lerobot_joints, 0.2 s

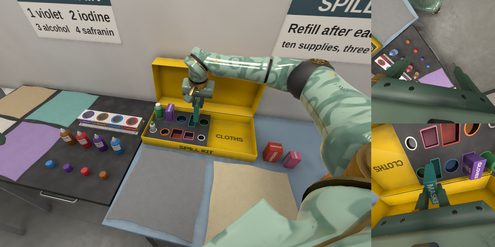R joints 81 52 -82 88 -143 101 -131, 547 -362 137, 18 -17 -97, 69 73 0, 21. L joints 108 43 -87 95 145 -126 98, 485 226 319, 0 0 -100, 0 100 0, 110. Torso joints 381. Base. Head -31 46. Camera 121 -42 569, 59 -36 -72, -52 -85 0
{"right_j1.pos": 80.9, "right_j2.pos": 52.5, "right_j3.pos": -82.3, "right_j4.pos": 88.4, "right_j5.pos": -143.4, "right_j6.pos": 100.6, "right_j7.pos": -130.9, "right_grip.pos": 19, "left_j1.pos": 108.0, "left_j2.pos": 43.2, "left_j3.pos": -86.9, "left_j4.pos": 95.2, "left_j5.pos": 145.0, "left_j6.pos": -125.9, "left_j7.pos": 97.7, "left_grip.pos": 100, "t1.pos": 380.9, "forward.pos": 0.0, "left.pos": 0.0, "turn_left.pos": 0.0, "pan.pos": -31.5, "tilt.pos": 45.8}

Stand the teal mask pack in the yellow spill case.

{"right_j1.pos": 79.7, "right_j2.pos": 49.5, "right_j3.pos": -82.5, "right_j4.pos": 84.9, "right_j5.pos": -143.9, "right_j6.pos": 98.5, "right_j7.pos": -130.4, "right_grip.pos": 14, "left_j1.pos": 108.0, "left_j2.pos": 43.2, "left_j3.pos": -86.9, "left_j4.pos": 95.2, "left_j5.pos": 145.0, "left_j6.pos": -125.9, "left_j7.pos": 97.7, "left_grip.pos": 100, "t1.pos": 380.9, "forward.pos": 0.0, "left.pos": 0.0, "turn_left.pos": 0.0, "pan.pos": -31.4, "tilt.pos": 45.9}
